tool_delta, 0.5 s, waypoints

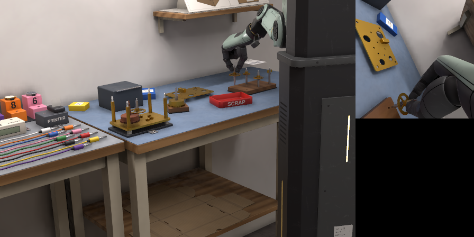R 198 417 2030, 4 92 38, -87 -16 46, 0, tips 20 45 148, 22 66 150, 8 54 76, -14 51 67. Base. Camera 510, -1 29 96, 100 4 0

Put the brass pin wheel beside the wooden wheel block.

R506498512500499500501t503514495i502487496m500500500r500499501 B500500500
